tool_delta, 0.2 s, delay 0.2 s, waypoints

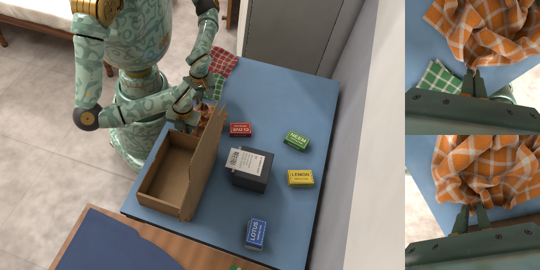R -63 1050 727, 0 100 0, 94 0 -35, 17. L -12 1042 875, -1 100 0, -97 -1 -23, 2. Base. Camera 1063, 0 83 56, 100 0 0

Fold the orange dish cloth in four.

R500499502500500499490 L500500500500500500501 B500500500
